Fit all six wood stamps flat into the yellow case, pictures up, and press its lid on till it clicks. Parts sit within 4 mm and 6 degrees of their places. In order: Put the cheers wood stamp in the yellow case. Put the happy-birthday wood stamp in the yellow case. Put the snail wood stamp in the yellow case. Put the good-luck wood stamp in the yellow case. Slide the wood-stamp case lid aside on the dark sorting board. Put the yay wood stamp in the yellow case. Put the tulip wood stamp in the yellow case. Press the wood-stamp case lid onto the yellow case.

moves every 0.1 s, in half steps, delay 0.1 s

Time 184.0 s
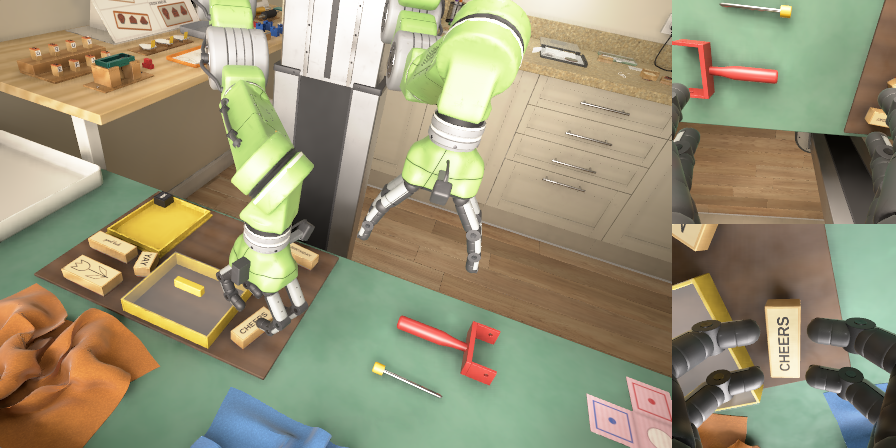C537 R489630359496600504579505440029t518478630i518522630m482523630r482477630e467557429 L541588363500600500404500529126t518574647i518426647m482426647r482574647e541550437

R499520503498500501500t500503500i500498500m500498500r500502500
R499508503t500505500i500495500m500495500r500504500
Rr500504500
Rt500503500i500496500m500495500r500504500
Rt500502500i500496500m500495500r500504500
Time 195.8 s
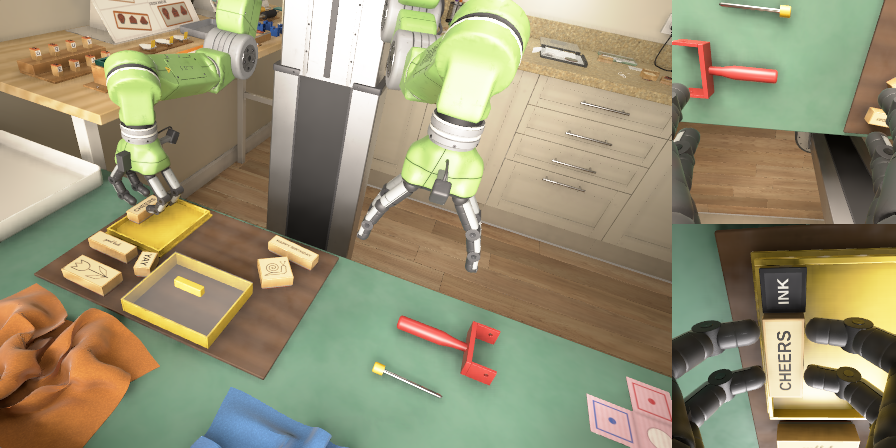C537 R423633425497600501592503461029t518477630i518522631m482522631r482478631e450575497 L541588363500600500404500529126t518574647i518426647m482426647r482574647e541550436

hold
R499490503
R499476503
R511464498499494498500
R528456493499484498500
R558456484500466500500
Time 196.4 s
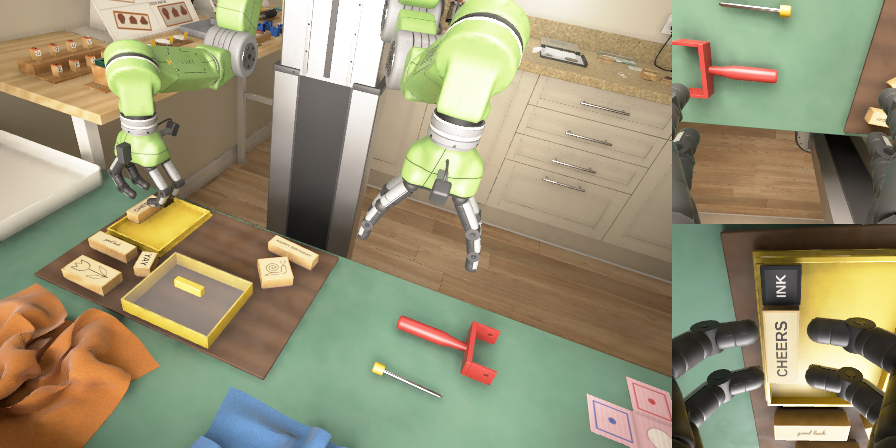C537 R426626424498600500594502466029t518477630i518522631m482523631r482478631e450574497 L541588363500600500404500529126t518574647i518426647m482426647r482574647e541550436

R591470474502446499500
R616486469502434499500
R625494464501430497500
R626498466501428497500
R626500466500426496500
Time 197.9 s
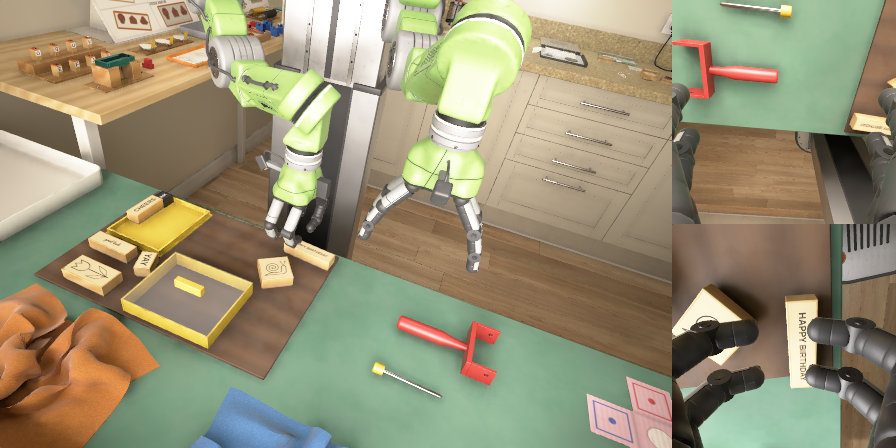C537 R498624403500600500547500588029t518477630i518522631m482523631r482478631e458570468 L541588363500600500404500529126t518574647i518426647m482426647r482574647e541550436

hold
hold
R514506504500498500500
R528514504500496500500
R538518506500494500500
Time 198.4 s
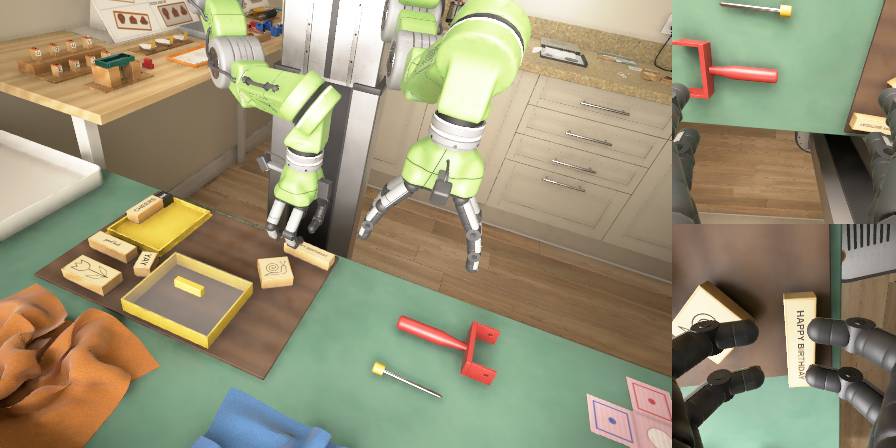C537 R501625403500600501545500589029t518477630i518522631m482523631r482478631e459571468 L541588363500600500404500529126t518574647i518426647m482426647r482574647e541550436

R535520505500494500500
R522530506
R506536503
R499532503
R498520501t500503501i500497500m500497500r500503500
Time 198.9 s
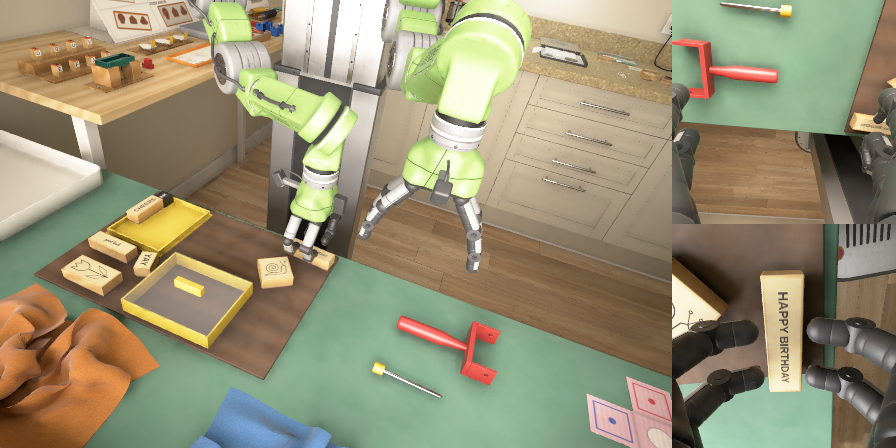C537 R506633404500600501543499590029t518477630i518522631m482523631r482478631e462572466 L541588363500600500404500529126t518574647i518426647m482426647r482574647e541550436

R498510504t500506501i500495500m500495500r500505500
Rt500505500i500495500m500495500r500505500
Rt500504500i500495500m500495500r500505500
Rt500499499i500498499m500498499r500502499
Rt500501498i500495497m500495497r500505497
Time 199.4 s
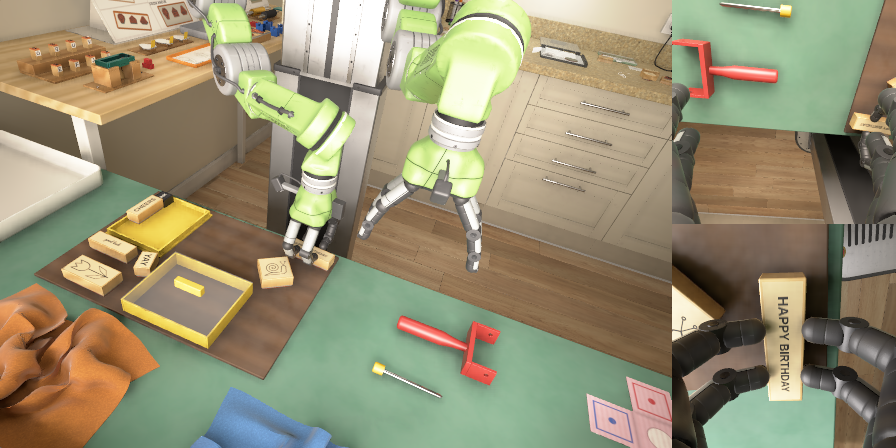C537 R506634404500600500543500590021t518481631i518519631m482519631r482481631e461573467 L541588363500600500404500529126t518574647i518426647m482426647r482574647e541550436

R498498501
R498478501
R497456502t500503499i500495498m500495498r500506498
R481446507498510501500t500503498i500494497m500494497r500507497
R459448513498524501500t500504498m500493496r500508496
R422466521500546500500i500493497m500492496
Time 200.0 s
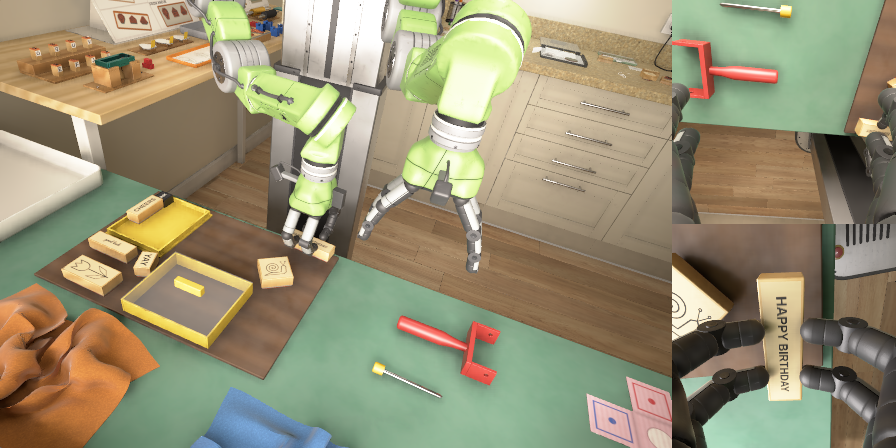C537 R503626404500600500547500588021t518481630i518518630m482518630r482481631e459571469 L541588363500600500404500529126t518574647i518426647m482426647r482574647e541550436

R391486527500562500500
R375498532502572499500
R371500534501576502500
R371500534501576502500r500509496
R373500533501574502500
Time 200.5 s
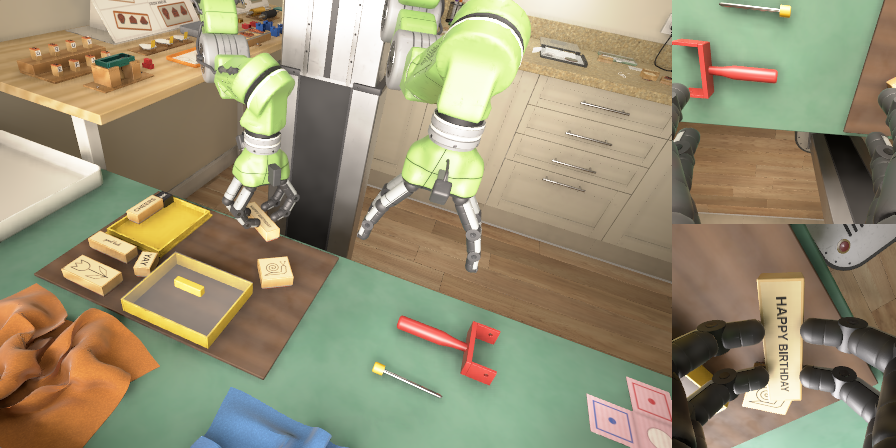C537 R475622411501600500588499548021t518481630i518518630m482518630r482481631e448574485 L541588363500600500404500529126t518574647i518426647m482426647r482574647e541550436

R373500533501574502500
R373502533502574503500
R373504533502576503500
R377506531502572503500
R404512526501556502500
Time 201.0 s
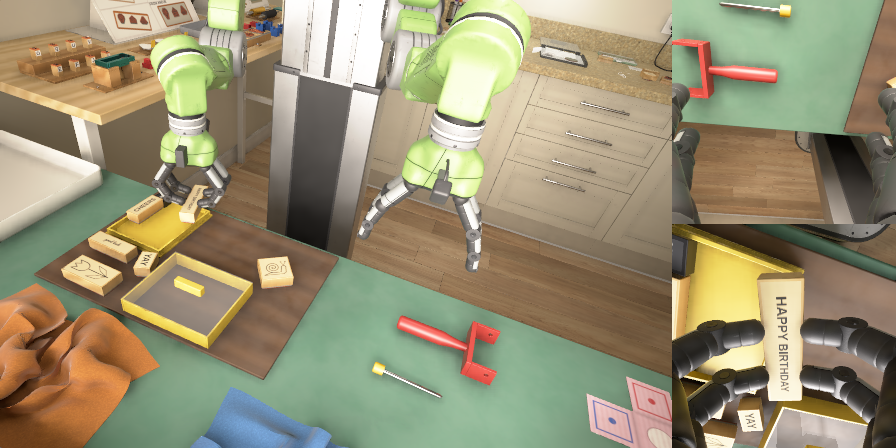C537 R442623419501600500599499484021t518481630i518518630m482518630r482481631e448574495 L541588363500600500404500529126t518574647i518426647m482426647r482574647e541550436

R438516518499536503500
R470512508500518504500
R489504504
R498500501501502502500
hold
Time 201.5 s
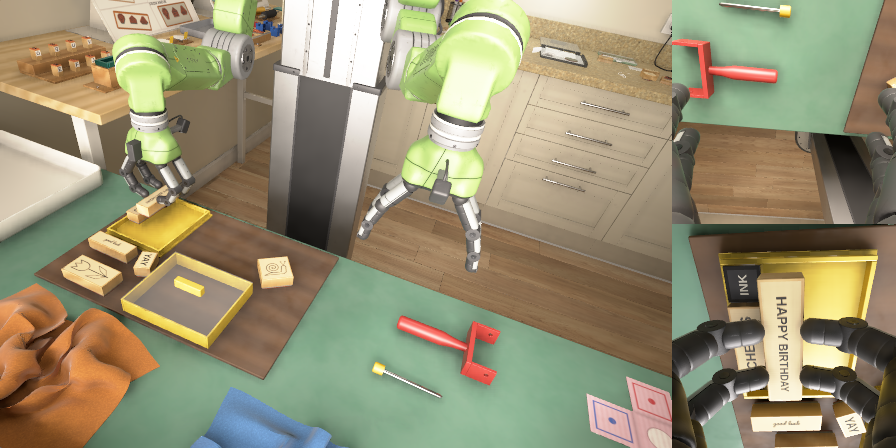C537 R431625422500600500592500462021t518481630i518518630m482518630r482481631e449575496 L541588363500600500404500529126t518574647i518426647m482426647r482574647e541550436

hold
R499502503
R499506503
R499510503
R501516502497500499500
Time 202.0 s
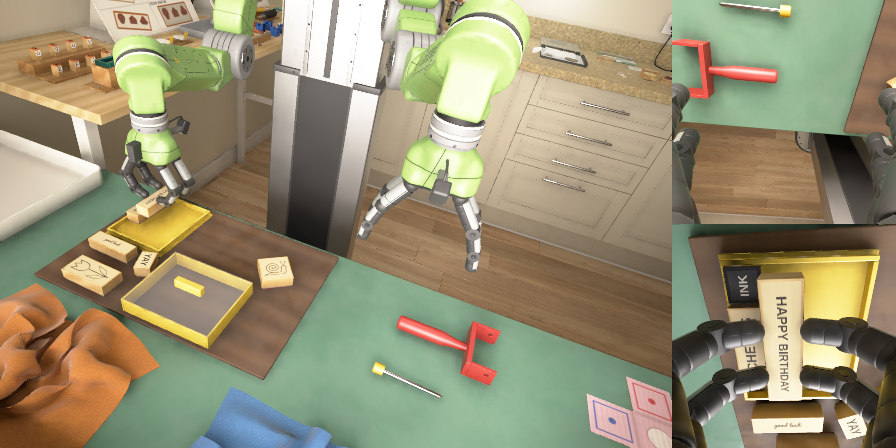C537 R431626422500600500592500461021t518481630i518518630m482518630r482481631e449576496 L541588363500600500404500529126t518574647i518426647m482426647r482574647e541550436

R501520502
R501520502
R499518503500500500500
R499514503
R499508505
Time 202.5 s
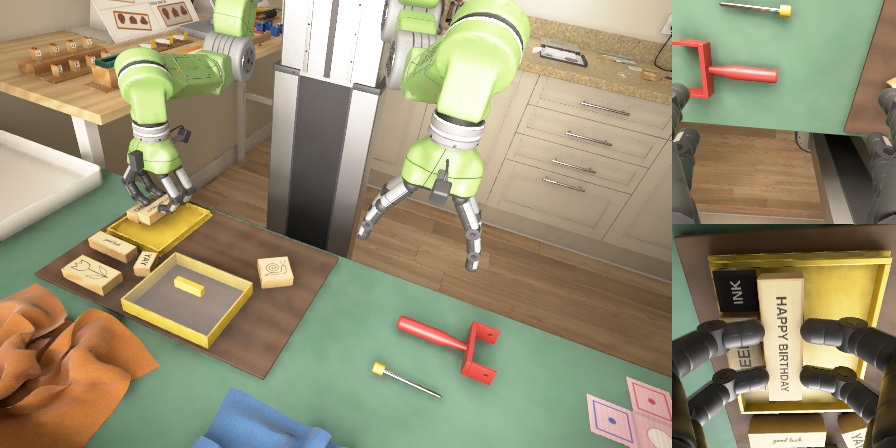C537 R431631422500600500592500461021t518481630i518518630m482518630r482481631e449577497 L541588363500600500404500529126t518574647i518426647m482426647r482574647e541550436

R499502505
R499500505
hold
hold
hold
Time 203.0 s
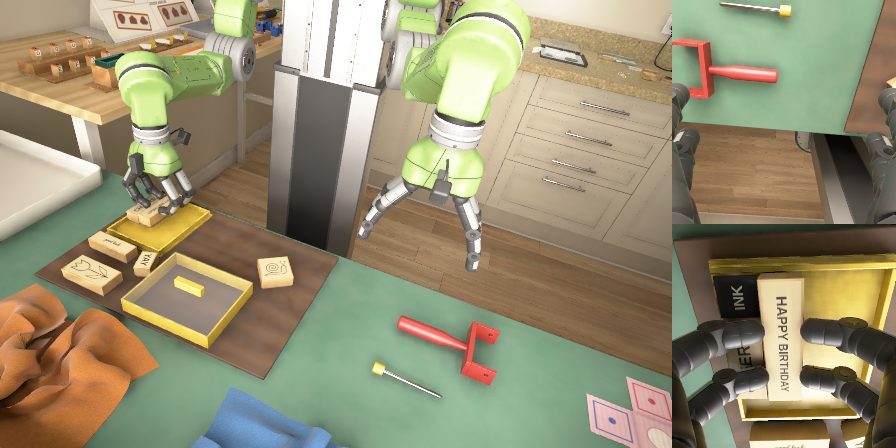C537 R430632423500600500592500461021t518481630i518518630m482518630r482481631e449577497 L541588363500600500404500529126t518574647i518426647m482426647r482574647e541550436

Rt500502499i500496499m500496499r500505498
Rt500501500i500499500m500499500r500501500
Rt500499500i500501500m500501500r500499500
Rt500498500i500502500m500502500r500498500
Rt500497500i500503500m500503500r500497500
Rt500497500i500503500m500503500r500497500
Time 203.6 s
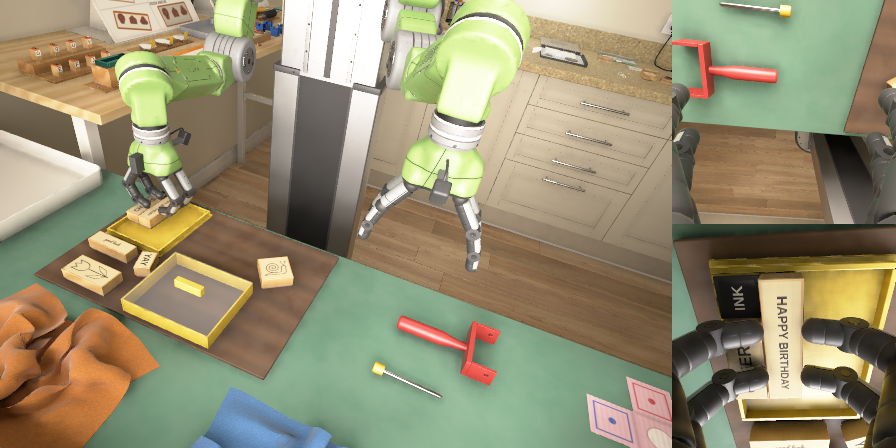C537 R430632423500600500592500461025t518479630i518520631m482520631r482480630e449577497 L541588363500600500404500529126t518574647i518426647m482426647r482574647e541550436

Rr500497500
Rt500498500r500497501
Rt500499500
hold
R499492503
R499478503r500498501
R506462499500494500500t500495500i500506500m500506500r500494500
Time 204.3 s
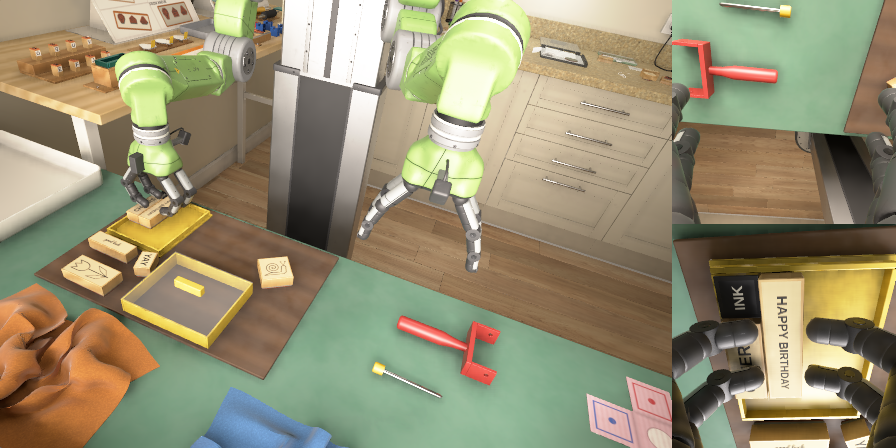C537 R430631423500600500592500461029t518477630i518522631m482522631r482477631e449577497 L541588363500600500404500529126t518574647i518426647m482426647r482574647e541550436

R520452491500480500500t500490502i500511502m500511502r500490502
R540458477500456500500t500488507i500515508m500515508r500486507
R565476464500430500500t500491507r500490507e487482470 Le500502500
R582490454502414499500t500495505
R588496453502408499500
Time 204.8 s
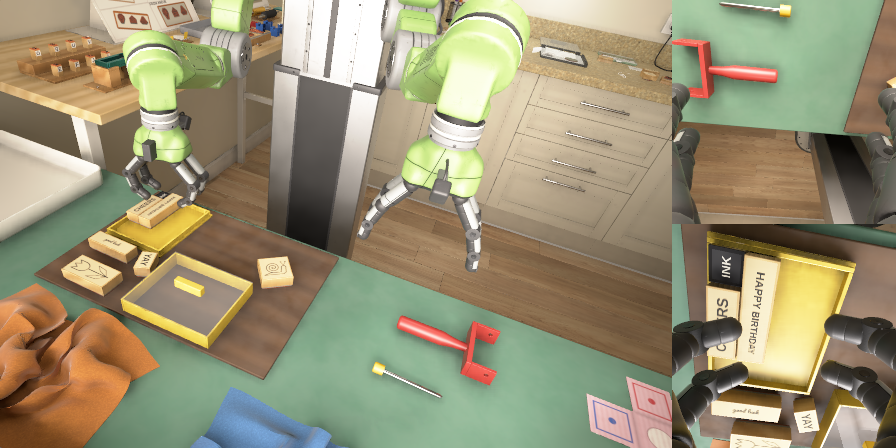C537 R440622417500600500600500498057t518464637i518537638m482537638r482463638e447573492 L541588363500600500404500529126t518574647i518426647m482426647r482574647e541550436

R587498451499406498500
R587498451499406498500
R588498453499406498500
R588498453499406498500t500499500
R587498451499406498500t500499501
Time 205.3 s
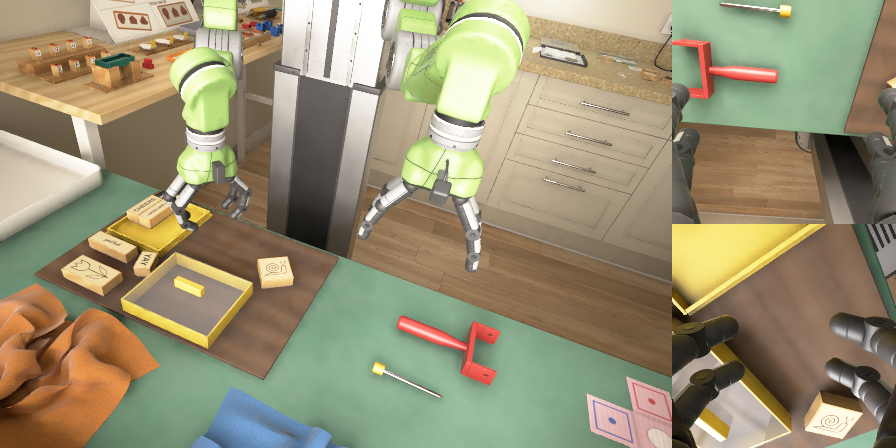C537 R463622404499600501568500573059t518463638i518538638m482538639r482462638e449571477 L541588363500600500404500529126t518574647i518426647m482426647r482574647e541550436

R587500451499406498500
R587500451498406497500
R588498453498406497500
R575500458499420498500
R553506471499442498500
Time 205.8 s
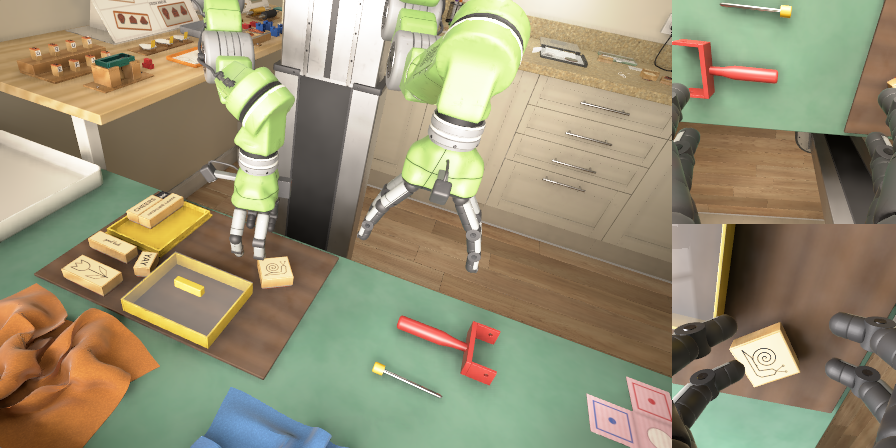C537 R486622391499600501491499600060t518462639i518538638m482538639r482462638e458566461 L541588363500600500404500529126t518574647i518426647m482426647r482574647e541550436

R529510486499466498500
hold
R500500500
hold
R498498501499500498500
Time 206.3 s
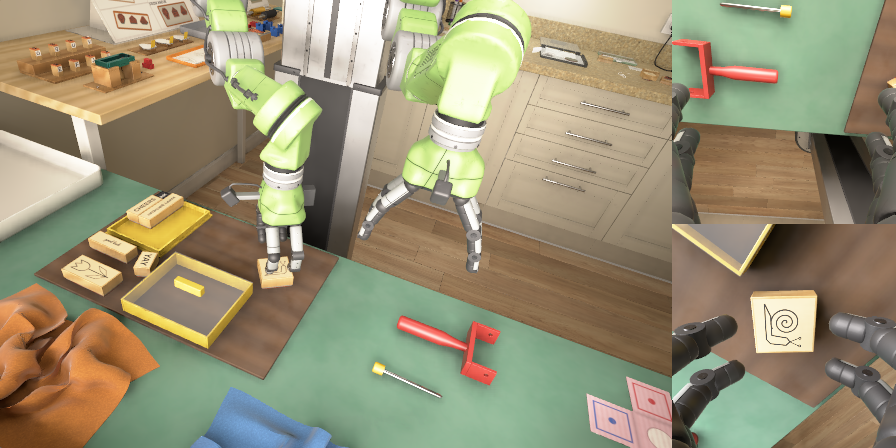C537 R491624388499600501470499595060t518462639i518538638m482538639r482462638e460566458 L541588363500600500404500529126t518574647i518426647m482426647r482574647e541550436

hold
R499500503
R499500503500508500500t500501499i500499499m500499499r500501499
R499502503500520500500
R499502503498542501500t500501499
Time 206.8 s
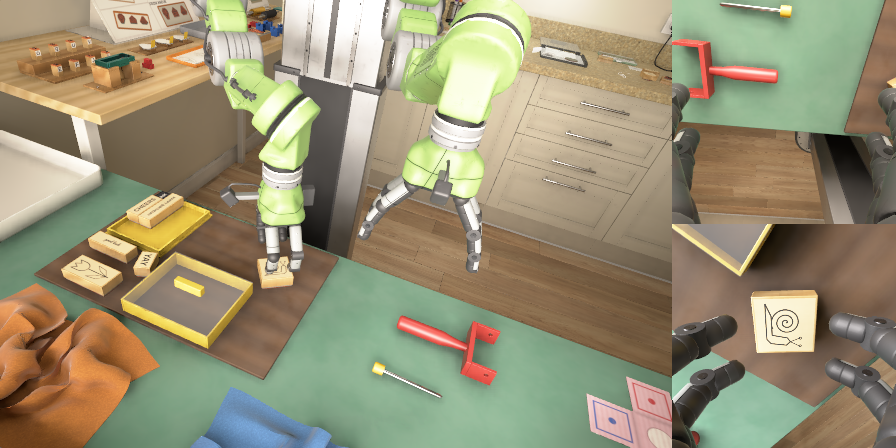C537 R491624388500600501474499596059t518462638i518537638m482538638r482463638e460566458 L541588363500600500404500529126t518574647i518426647m482426647r482574647e541550436

R499506503498568501500
R499508503500586500500
R499508503499592498500
R499508503500592500500
R499508503500592500500
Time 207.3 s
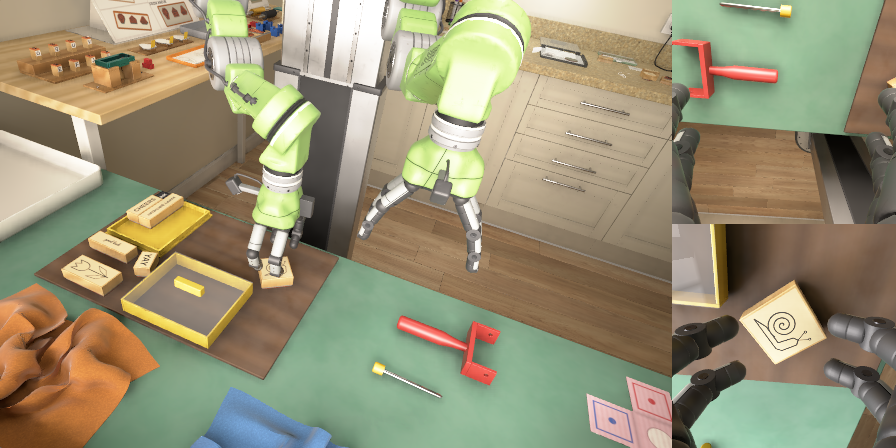C537 R491626388500600500539500592058t518463638i518537638m482537638r482463637e460569459 L541588363500600500404500529126t518574647i518426647m482426647r482574647e541550436

R499508503500592500500
R499510505500592500500
R499506503500580500500
R498504504500558500500
R499512503500534500500
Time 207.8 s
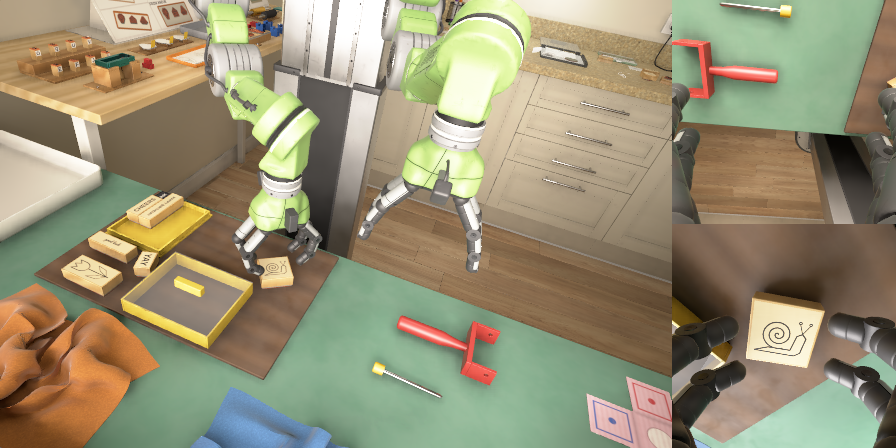C537 R491628389500600501592500539058t518463638i518537638m482537638r482463637e460572459 L541588363500600500404500529126t518574647i518426647m482426647r482574647e541550436

R499528503
R499534503
R499526503
R499514503t500503495i500495493m500495493r500505493
R498506501497500499500t500504494
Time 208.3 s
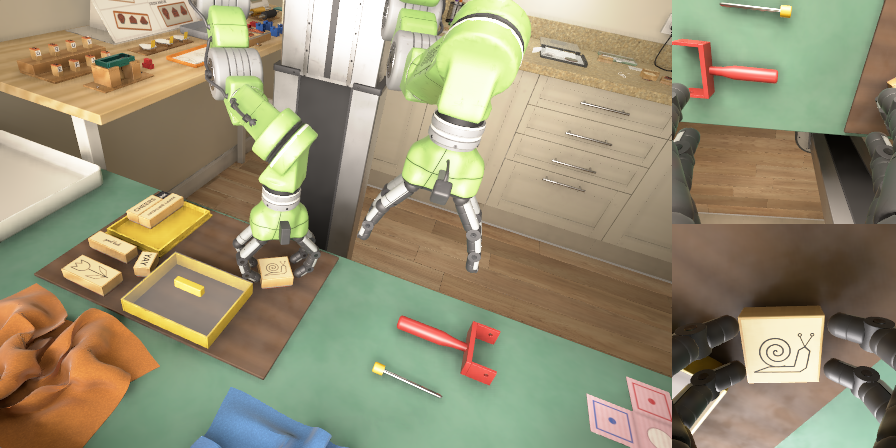C537 R491634389500600501596500529057t518463638i518537637m482537637r482463637e460573459 L541588363500600500404500529126t518574647i518426647m482426647r482574647e541550436

hold
R499498503t500502501i500499501m500498501r500502501
Rt500502504i500495502m500494502r500506502
Rt500505502i500490500m500490500r500510500
R498486501t500506501
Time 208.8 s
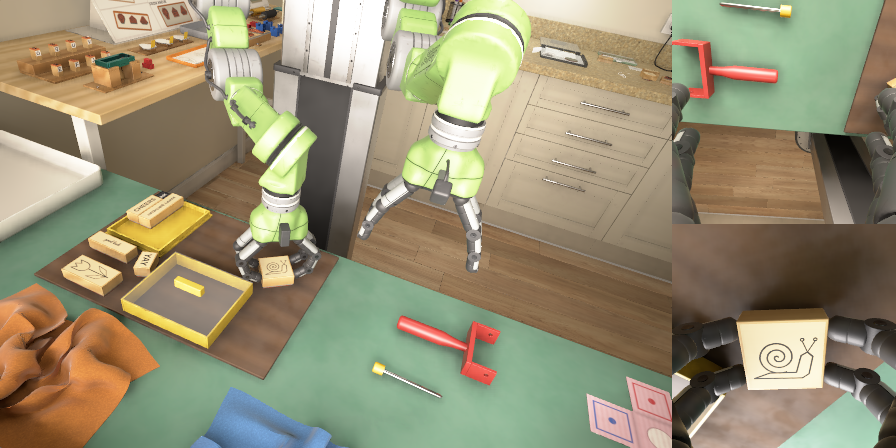C537 R491635389500600500596500529052t518465636i518533634m482534634r482466634e460574459 L541588363500600500404500529126t518574647i518426647m482426647r482574647e541550436

R498466501t500506499
R491450508500496500500r500510498
R478444518500488500500
R453456535500476500500
R423476554501462502500
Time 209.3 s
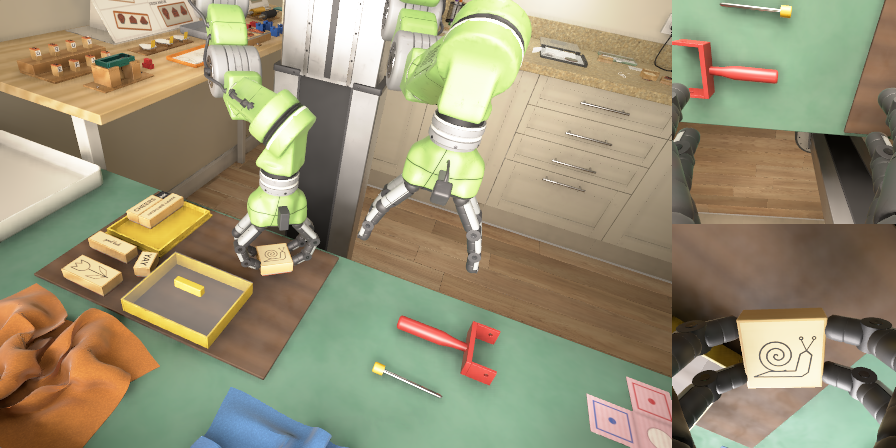C537 R488625391500600499594500535051t518466637i518533634m482533634r482467634e457572463 L541588363500600500404500529126t518574647i518426647m482426647r482574647e541550436

R402494569501452502500
R395498573501448502500
R396500572501448502500
R399500573501448502500
R397504574501448502500
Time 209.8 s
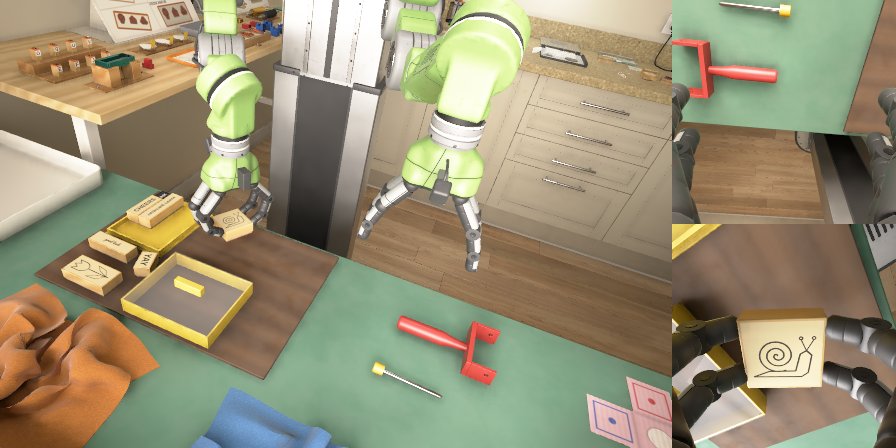C537 R464623408501600499571500571051t518466637i518533634m482533634r482467634e447573485 L541588363500600500404500529126t518574647i518426647m482426647r482574647e541550436

R396506572501448502500
R412510563502456503500
R437516546502468503500
R465516527501482502500
R484508512501492502500
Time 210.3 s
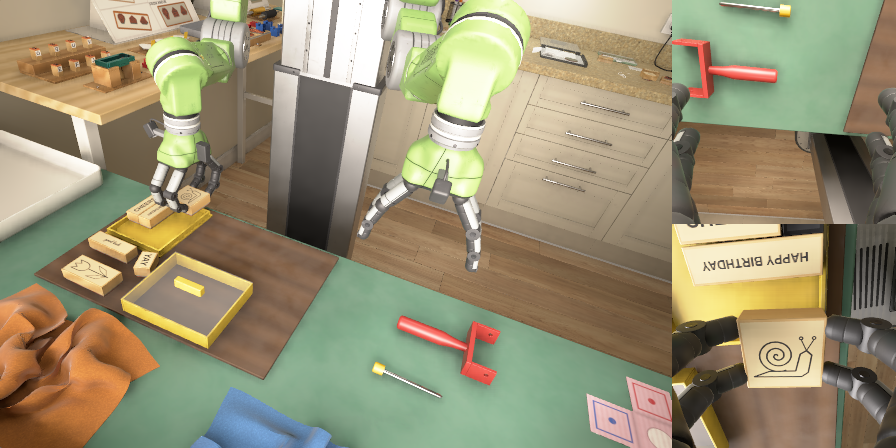C537 R443626423501600500540500592051t518466637i518533634m482533634r482467634e448570500 L541588363500600500404500529126t518574647i518426647m482426647r482574647e541550436

R496502505
hold
hold
R501502502501500502500
R502506503500500504500
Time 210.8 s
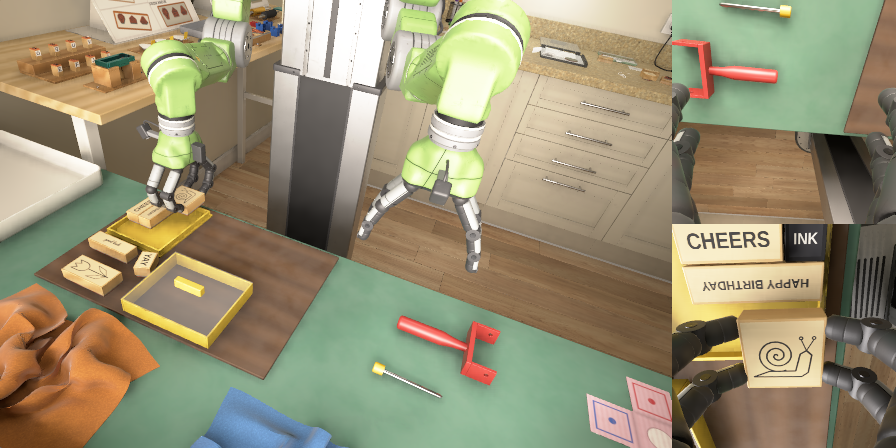C537 R442626424500600500539500592051t518466637i518533634m482533634r482467634e448570500 L541588363500600500404500529126t518574647i518426647m482426647r482574647e541550436

R502512503
R501516502
R500518500
R499520503
R499520503
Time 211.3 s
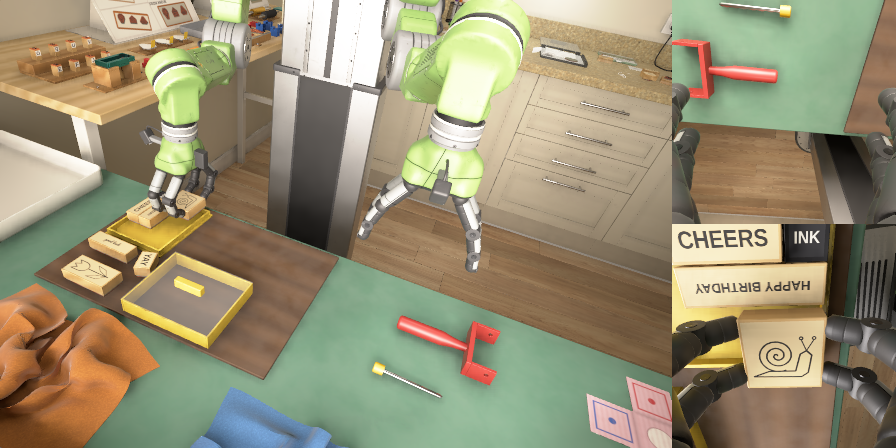C537 R442630424498600501538500592051t518466637i518533634m482533634r482467634e447572500 L541588363500600500404500529126t518574647i518426647m482426647r482574647e541550436

R499516503500502500500
R500508504
R501502506500500500500t500506498i500492499m500492499
R503502505
hold
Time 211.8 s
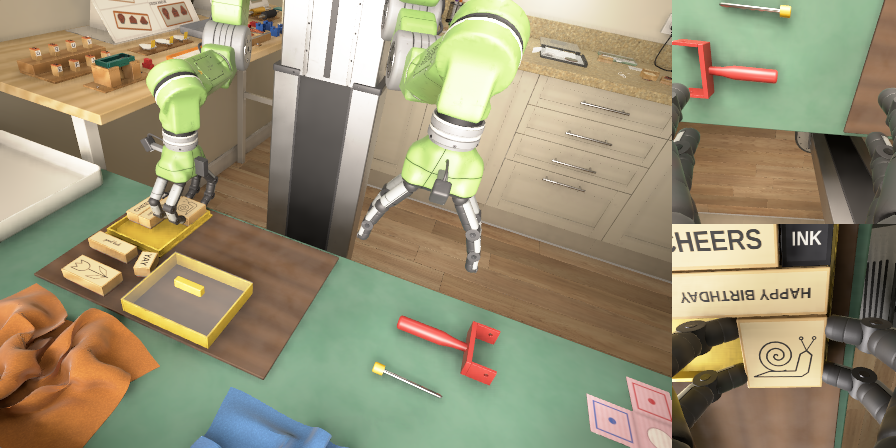C537 R442633424498600501539500592051t518466637i518533634m482533634r482467634e447572501 L541588363500600500404500529126t518574647i518426647m482426647r482574647e541550436

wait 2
Rt500503499i500496499m500496499r500505499
Rt500500501i500499500m500499500r500501500
Rt500499501i500501501m500501501r500499501
Rt500499502i500502503m500502503r500499503
Rt500499503i500502504m500502504r500499504
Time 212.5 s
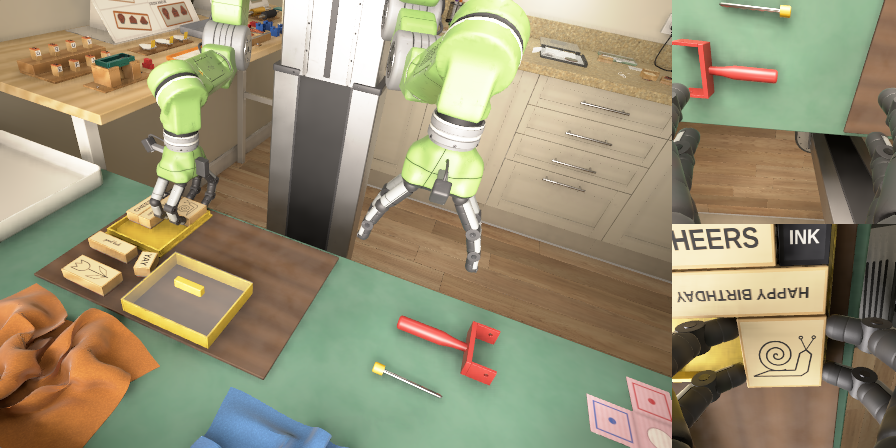C537 R442634424498600501539500592054t518464638i518535636m482535636r482465636e447572501 L541588363500600500404500529126t518574647i518426647m482426647r482574647e541550436

Rt500500502i500501503
Rt500500501i500500501m500500501
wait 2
Rt500499501
R499488503
R499468503t500499500
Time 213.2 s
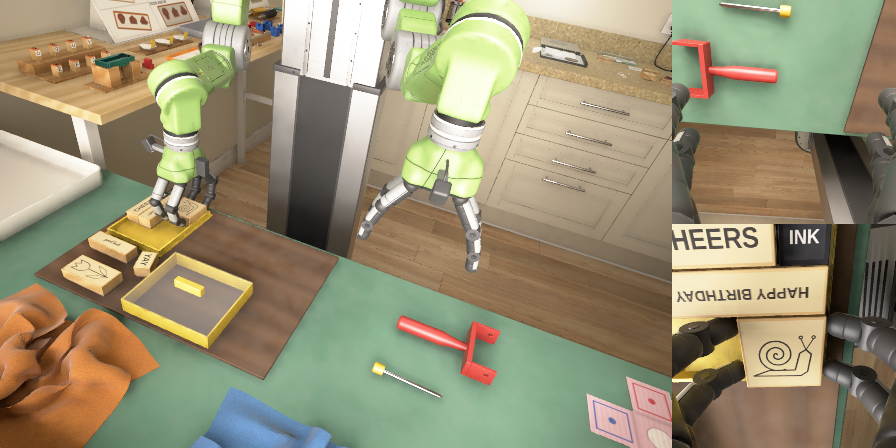C537 R442634424498600501539500592056t518463641i518536638m482536639r482464639e447572501 L541588363500600500404500529126t518574647i518426647m482426647r482574647e541550436

R493452492t500503493i500497493m500496493r500504493
R482446478t500511490i500491492m500491492r500509492
R462456451i500490494m500490494r500510494
R439476420499498498500t500507496i500491498m500491498r500509497
R423490397
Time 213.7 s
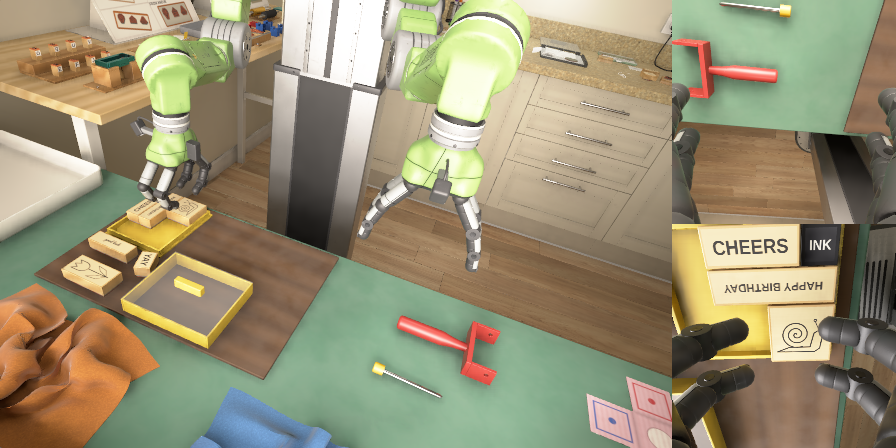C537 R437623417498600500539500592038t518473631i518527631m482527631r482473632e447570490 L541588363500600500404500529126t518574647i518426647m482426647r482574647e541550436

R417496391499498498500t500502499
R428500405t500503500
R448506435
R471508466498500501500
R488504488
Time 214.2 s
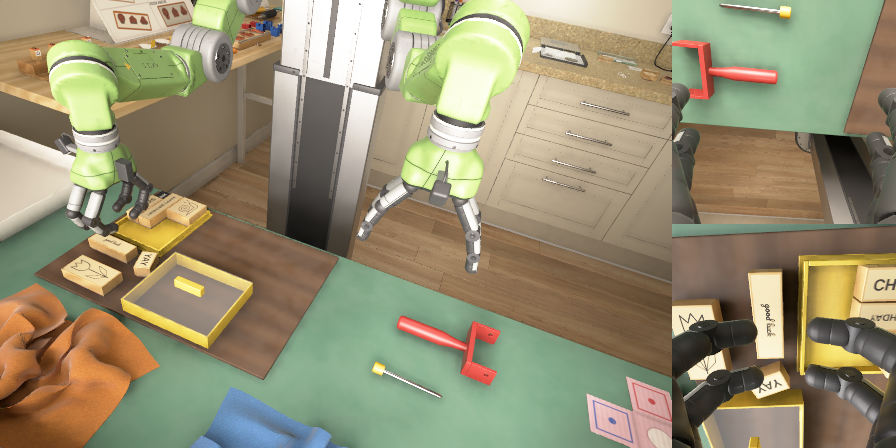C537 R419623394500600501538499593029t518477631i518522631m482522631r482477631e441569467 L541588363500600500404500529126t518574647i518426647m482426647r482574647e541550436

hold
hold
hold
hold
hold
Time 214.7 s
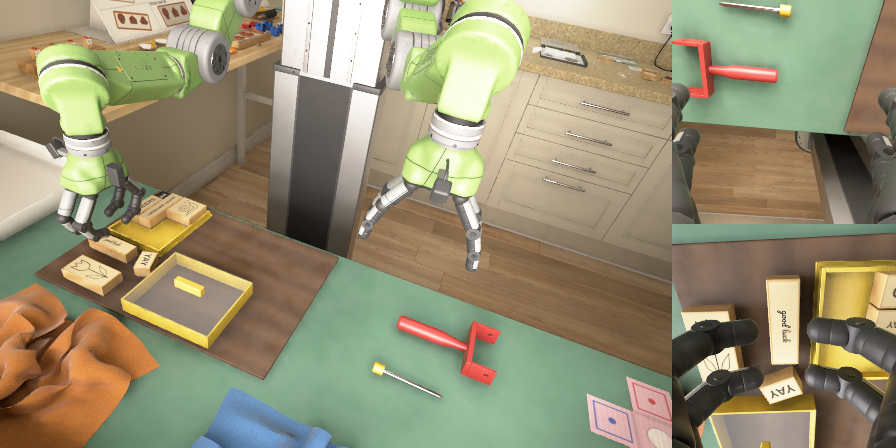C537 R419624393500600500538500593029t518477631i518522631m482522631r482477631e441569467 L541588363500600500404500529126t518574647i518426647m482426647r482574647e541550436

R500500500
hold
hold
hold
R502516503
R502534503
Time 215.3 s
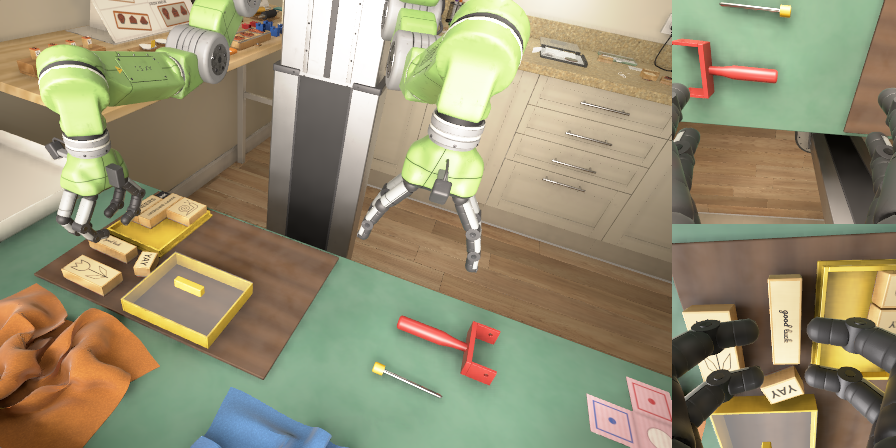C537 R419625393500600500538500593029t518477631i518522631m482522631r482477631e441569467 L541588363500600500404500529126t518574647i518426647m482426647r482574647e541550436

R502542503
R501538502
R499528503
R499518503t500502500i500497500m500497500r500503500
R499510503t500504500i500494500m500494500r500505500
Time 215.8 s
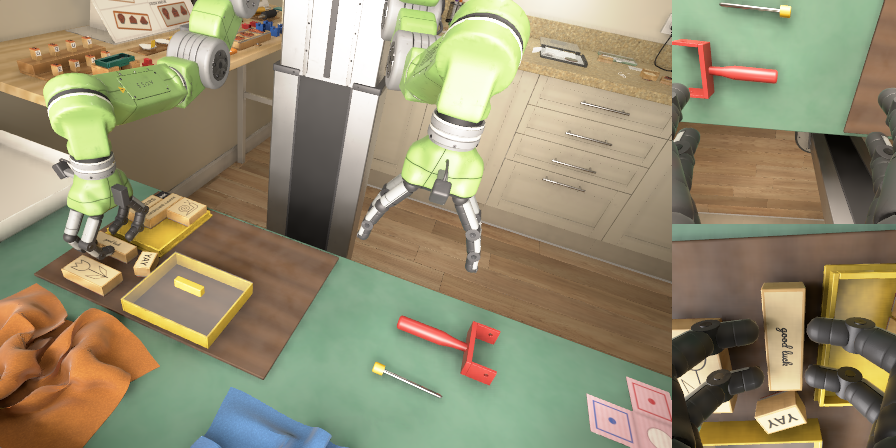C537 R419634393500600501538500593028t518478631i518522631m482522631r482478631e441572467 L541588363500600500404500529126t518574647i518426647m482426647r482574647e541550436

Rt500504500r500505500
Rt500504500i500494500m500499500r500505500
R501500502t500500499i500497498m500497498r500502499
Rt500501498i500494497m500494497r500505497
R501498502t500502498i500494496m500493497
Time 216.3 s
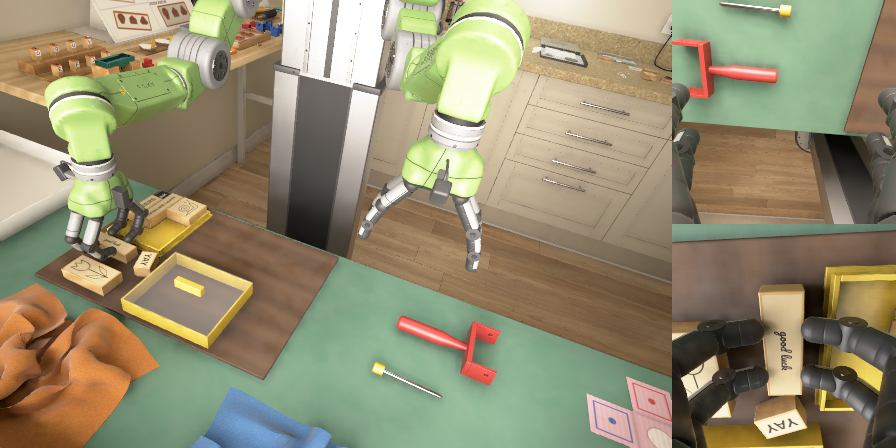C537 R419634393500600500538500593022t518480630i518518631m482518630r482481631e441572467 L541588363500600500404500529126t518574647i518426647m482426647r482574647e541550436

R501478502t500502499m500495498
R501456502500502500500m500495498r500506498
R505444504500514500500t500503498i500494497m500494497r500507496
R513448511500530500500m500493497r500508496
R525466518500556500500t500504498i500493497m500492497r500509496
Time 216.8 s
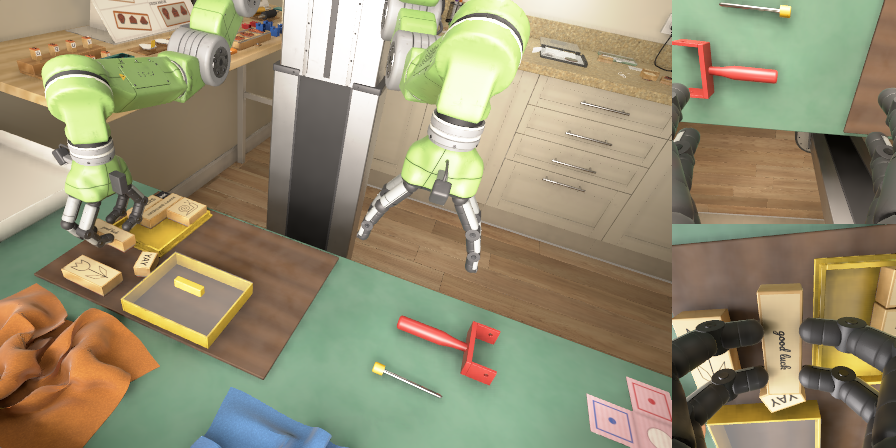C537 R420624394500600500547500588021t518480630i518518630m482518630r482481630e441570468 L541588363500600500404500529126t518574647i518426647m482426647r482574647e541550436

R535486524500578500500
R540498528502590499500m500492496
R540500528500592500500
R540500528500592500500
R540500528499594498500
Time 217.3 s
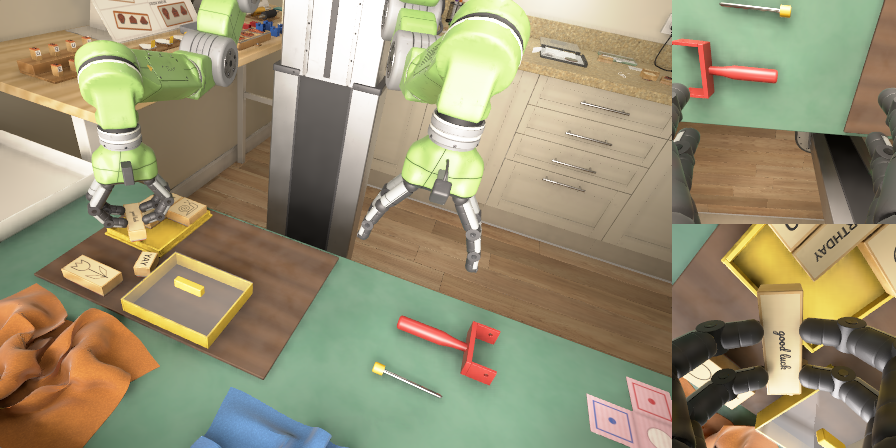C537 R430623401499600500595501530021t518480630i518518630m482518631r482481631e444573476 L541588363500600500404500529126t518574647i518426647m482426647r482574647e541550436

R540500528501594497500
R540504528502588499500
R531512521502568499500
R520516514500546500500
R509510507500522500500
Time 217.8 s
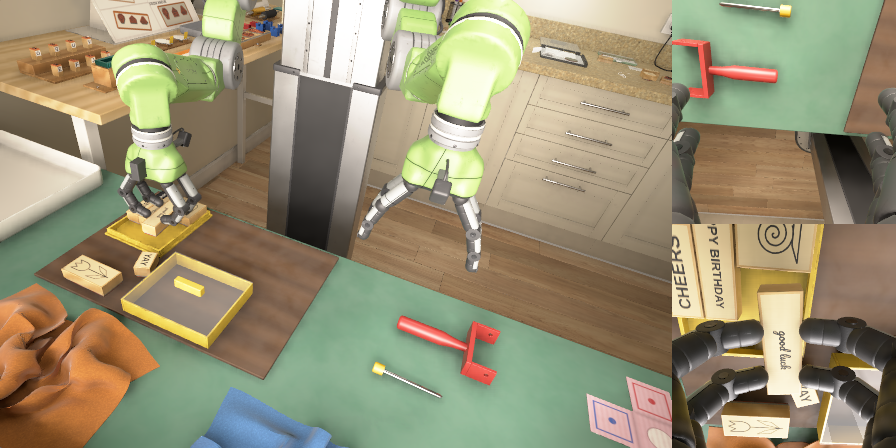C537 R438625406500600500593500464021t518480630i518518630m482518631r482481631e446577481 L541588363500600500404500529126t518574647i518426647m482426647r482574647e541550436

R502504503
R499500503499500498500
hold
hold
R500498500500500500500
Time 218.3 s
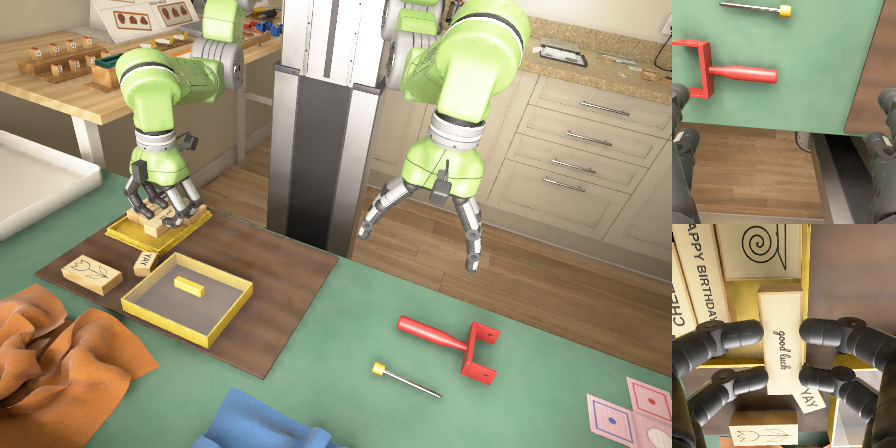C537 R439625406500600500592500461021t518480630i518518630m482518631r482481631e446577482 L541588363500600500404500529126t518574647i518426647m482426647r482574647e541550436

hold
R500500500
R501504502
R501508502
R501512502
